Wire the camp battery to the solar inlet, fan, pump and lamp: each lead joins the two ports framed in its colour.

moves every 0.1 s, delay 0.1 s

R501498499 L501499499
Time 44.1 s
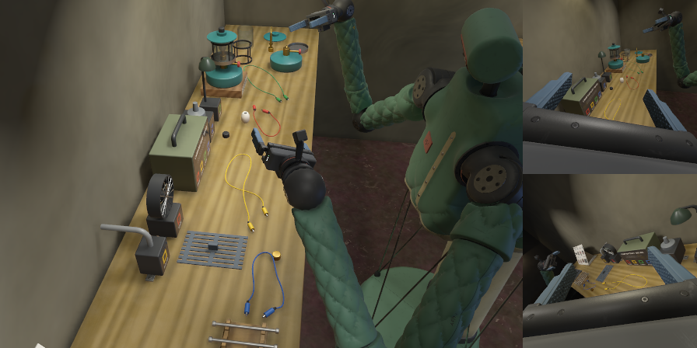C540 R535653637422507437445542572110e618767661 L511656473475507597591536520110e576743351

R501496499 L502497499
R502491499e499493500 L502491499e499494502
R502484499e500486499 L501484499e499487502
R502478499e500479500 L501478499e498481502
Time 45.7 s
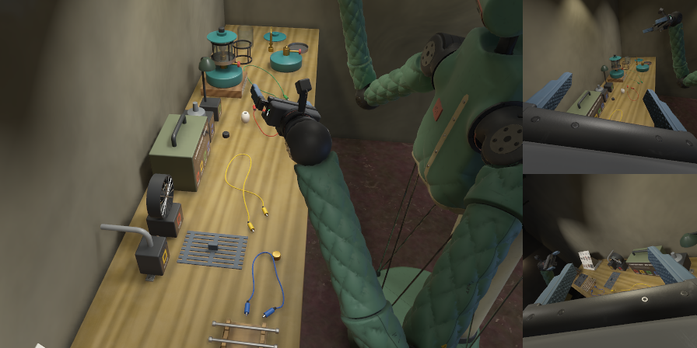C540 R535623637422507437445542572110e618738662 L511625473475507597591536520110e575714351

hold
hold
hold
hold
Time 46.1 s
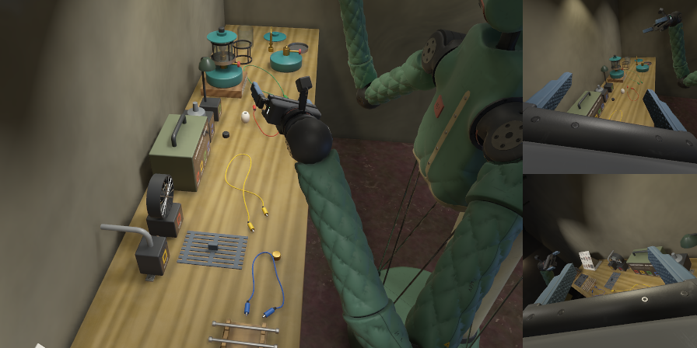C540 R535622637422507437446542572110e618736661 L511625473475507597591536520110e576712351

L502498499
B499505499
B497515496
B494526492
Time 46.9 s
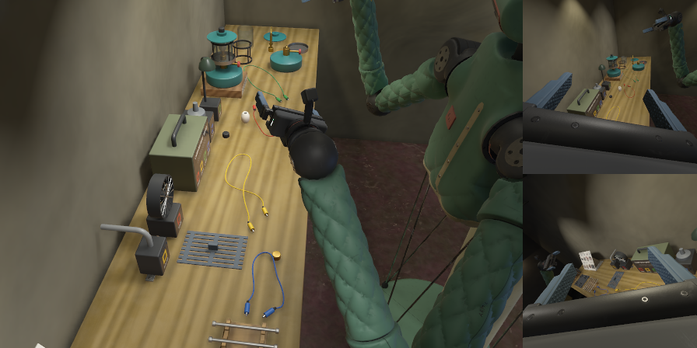C540 R545622623420507440448542574110e627736647 L514624459479507598592536517110e576712337

B487561482
B487561482
B488559483
B489553485
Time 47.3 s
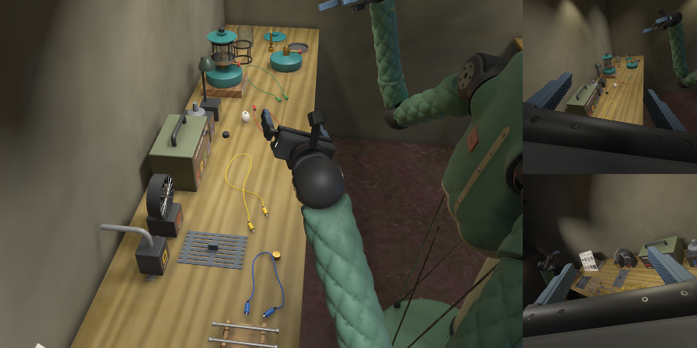C540 R558622603417507445452542577110e641736622 L518624442485507599592536512110e571712317

B490545487
B492538489
B495527492
B497513496
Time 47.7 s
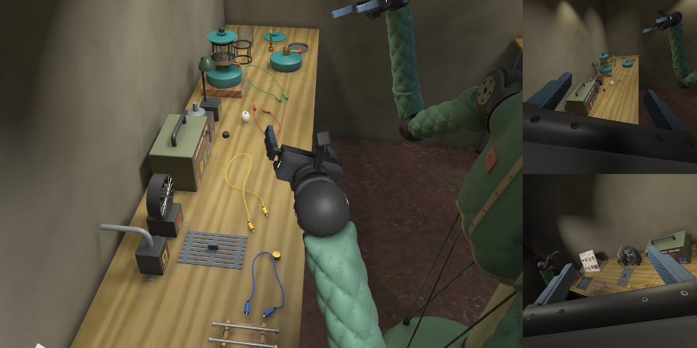C540 R565622587415507448456542579110e650736602 L519624427488507599593536508110e568712301

hold
hold
hold
hold
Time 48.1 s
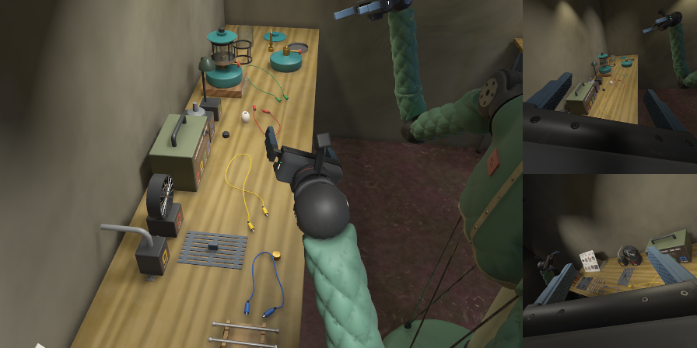C540 R566622587415507449456543579110e652736599 L520624428489507599593536508110e567712298

hold
hold
R501498498
hold
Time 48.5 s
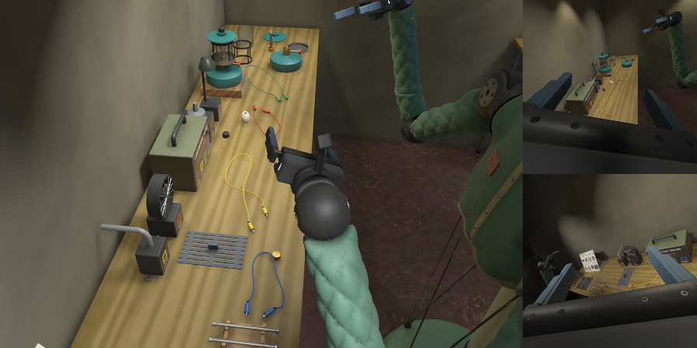C540 R566622586415507448456542579110e652736599 L520624427489507599593536508110e568712298

hold
hold
R495507492500499500460
R489517484501498500460
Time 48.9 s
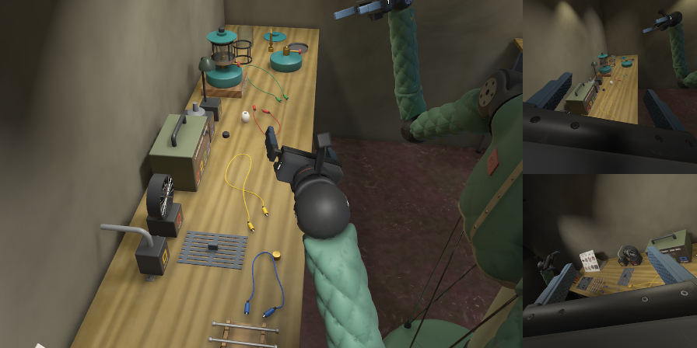C540 R566622587415507448456542579110e652736599 L520624427489507599593536508110e568712298

R483527477502495499460
R479533473504491499460
R478536472506487499460
R479536473506485498467
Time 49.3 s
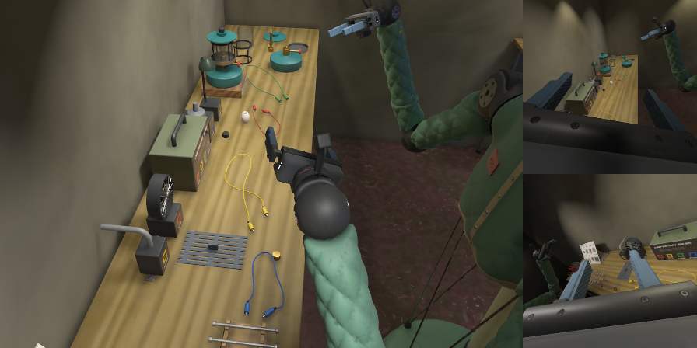C540 R557636577421510440448540576049e652743593 L520624427489507599593536508110e568712298

R480535472507483498500e491506492
R481535472508483499500e488504493
R481535472508483499500e489502495
R481535473508483499500e488500497
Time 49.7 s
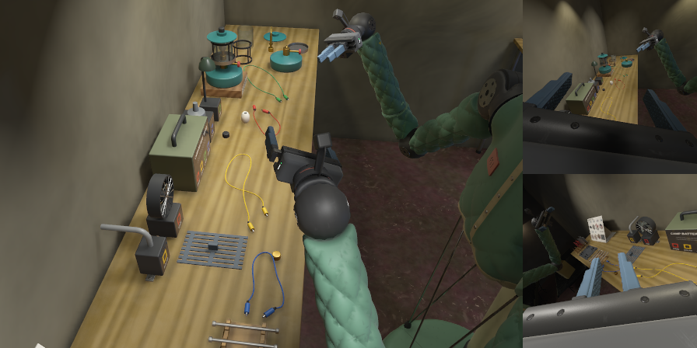C540 R548652565438519424431533564027e649746589 L520624427489507599593536508110e567712298

R482534474508483500500e486499498
R481535474508483500500e484499498
R481534474508484501500e482498497
R481535474508484501500e481498497
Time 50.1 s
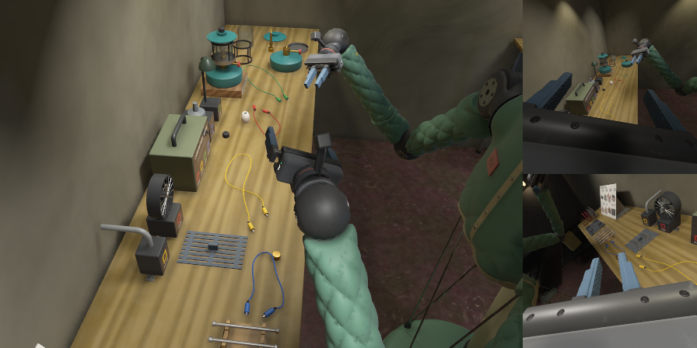C540 R539668553460529413416527548027e644746587 L520624427489507599593536508110e568712298

R481536474508483502500e478498496
R480535475508483502500e478495498
R480534475508484503500e485485511
R481535475508484503500e485483515
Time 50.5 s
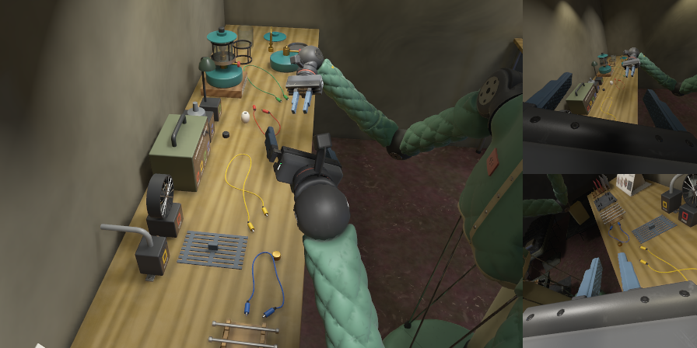C540 R529685542483539410406519527027e636745586 L519624427489507599593536508110e568712298

R480536476508484504500e482480516
R479537475508484504500e477482510
R479537476508484505500e474480509
R479537476507484505500e470484503
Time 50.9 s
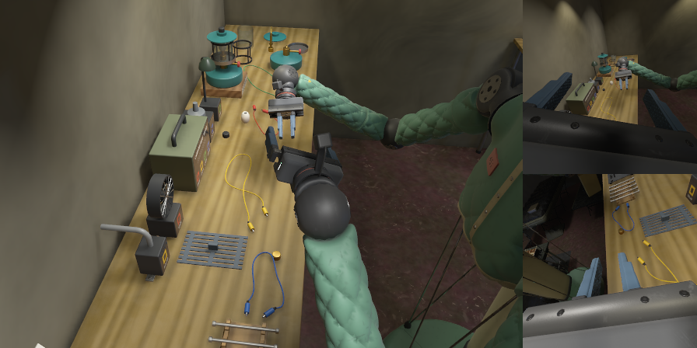C540 R520702531503549413401512503027e629737592 L520624427489507599593536508110e568712298

R478536476507484506500e468483502
R478536476506485506500e466486496
R478537476506486506500e466486495
R479539475505487506500e467492488
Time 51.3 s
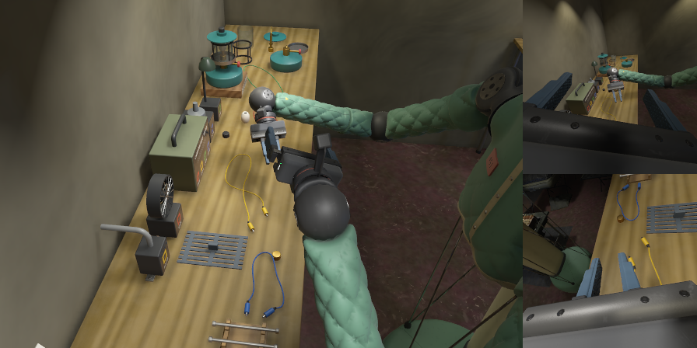C540 R510719520519558421402505480027e617730593 L520624427489507599593536508110e568712298

R483540478504490505500
R488540480502494503500
R495534486
R500524492501500501500
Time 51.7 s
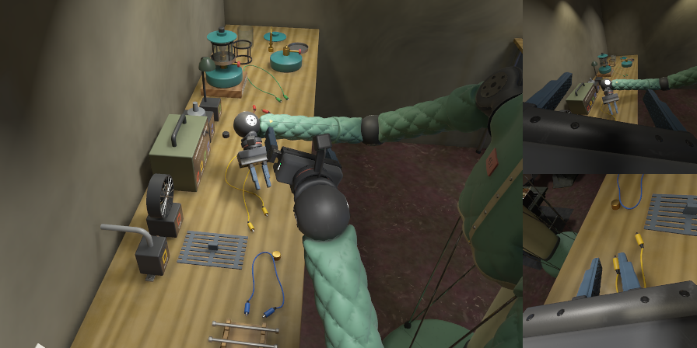C540 R503737511526562426406500467027e607730587 L520625427489507599593536508110e568712298

R502511496
hold
R501499500
hold
hold
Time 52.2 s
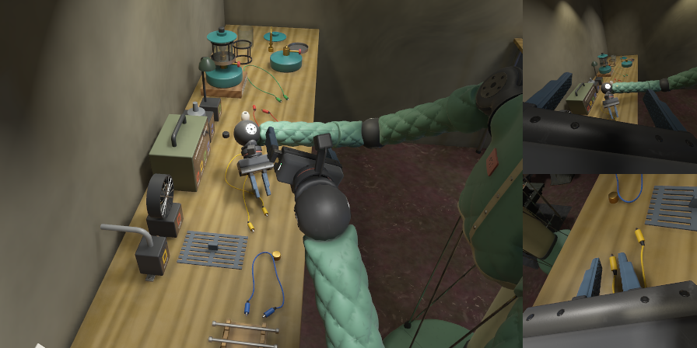C540 R503742509526563427406500467027e608732585 L520624427489507599593536508110e568712298

hold
R501497501
R502496501
R502497500
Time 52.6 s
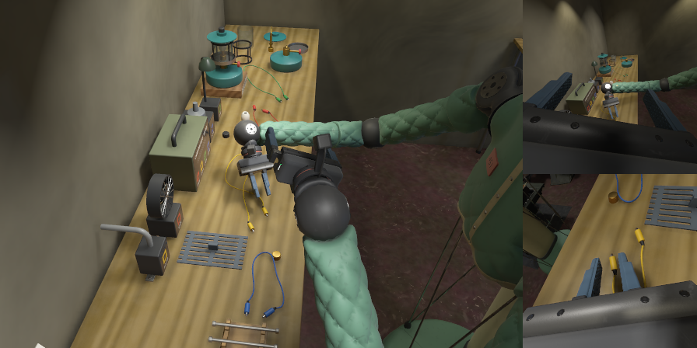C540 R503742509526563427406500467027e608732586 L520625427489507599593536508110e568712298

hold
hold
R502508495
R503517491500499500500
R504523490
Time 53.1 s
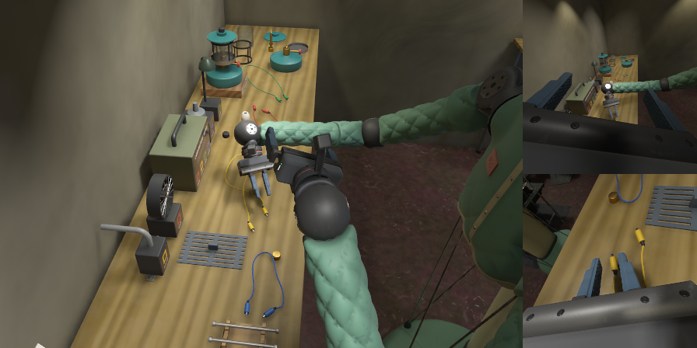C540 R504743509526563427406500467027e608733585 L520624427489507599593536508110e568712298

R504523492
R503518495
R502512499
R501505500
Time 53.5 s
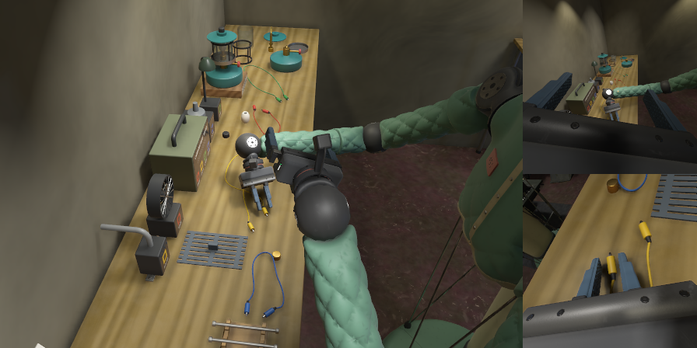C540 R505753505527563427406500466027e610736583 L520625427489507599593536508110e568712298

hold
hold
R501499500500500500474
hold
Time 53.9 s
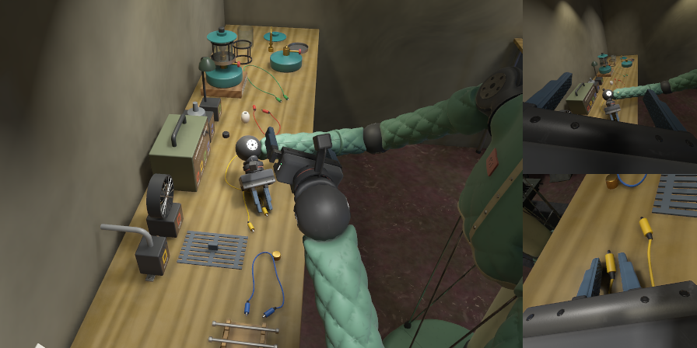C540 R505755505526563427406500466027e610736583 L520624427489507599593536508110e568712298

hold
R501498500
hold
hold
hold
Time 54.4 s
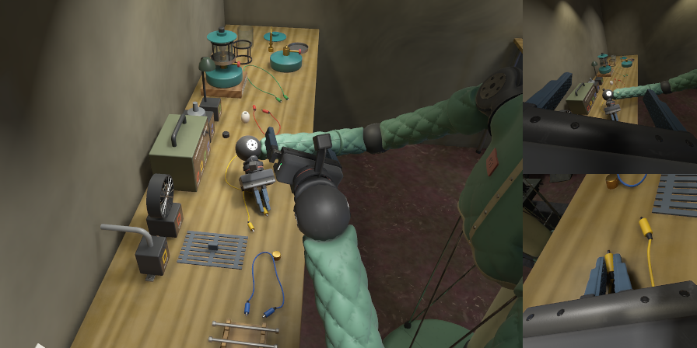C540 R505755505527563427406500466013e610736583 L520624427489507599593536508110e568712298

hold
R501487500e494500496
R501474499e491497498
R499463496500501501500e488494499
R497457492500504500500
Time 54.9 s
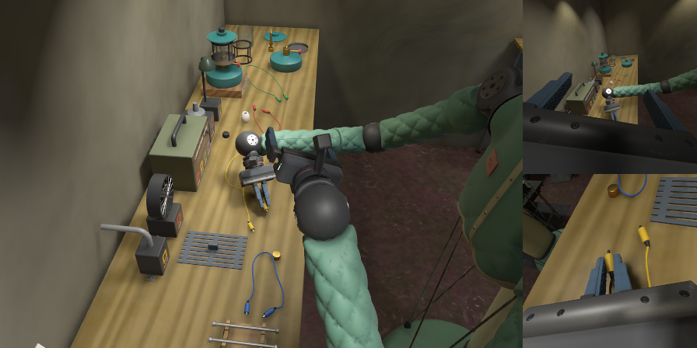C540 R505748505526563427406500466013e609736583 L520625427489507599593536508110e568712298

R494457481500508500500
R491460472500512500500
R488465467499515500500
R487470465499517500500
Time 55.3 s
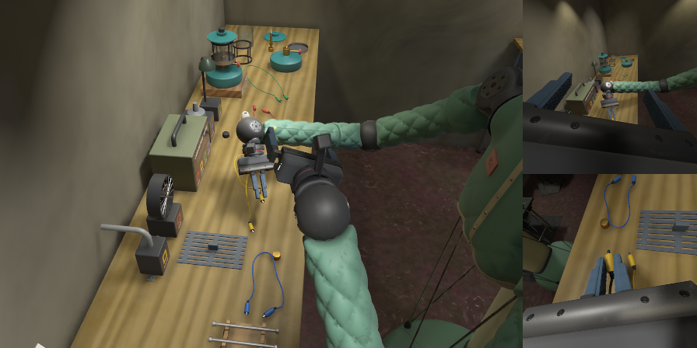C540 R501730495515563424402500480013e605733583 L520624427489507599593536508110e568712298

R488474466500518500500e489507483
R488473467500519501500
R488473467499519501500
R487473467499518500500
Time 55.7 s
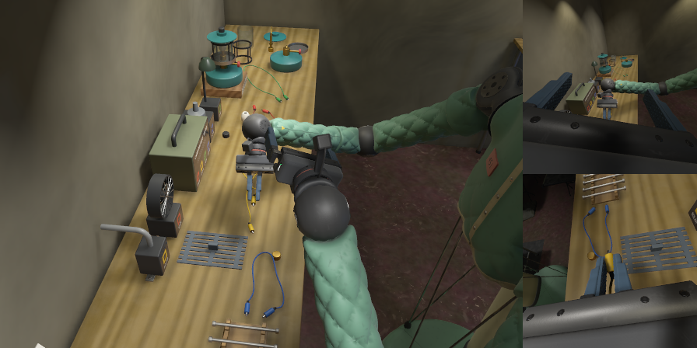C540 R495719480494563423400500508013e601735577 L520625427489507599593536508110e568712298

R487473468500518500500
R488473468500519501500e480502477
R489474468500518501500e479503474
R488473468500518500500e476500473
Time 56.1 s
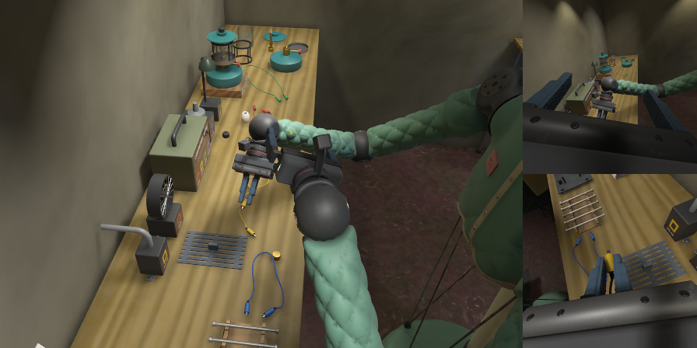C540 R489708465473563427406500535013e594736570 L519625427489507599593536508110e568712298

R488473470500518500500e475498472
R488473470500518500500e474498469
R488474470500518500500
R487474468500519501500
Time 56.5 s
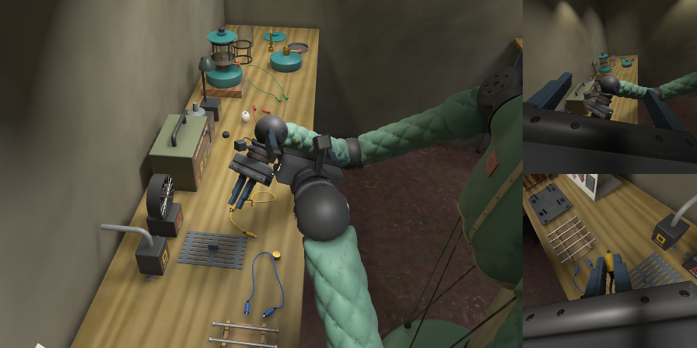C540 R483696451454563438419500559013e583735558 L520625427489507599593536508110e568712298

R485479469500518501500
R482484470500518500500
R477498476500518500500
R473512484500518501500e491505465
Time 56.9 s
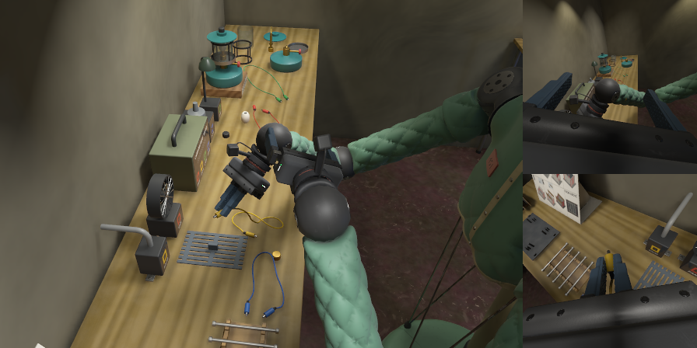C540 R475689437439563453439500579013e572733542 L520625427489507599593536508110e567712298

R474526497500519501500
R479533508500519500500
R482537516500518500500e504501508
R484537517500518501500e496486527
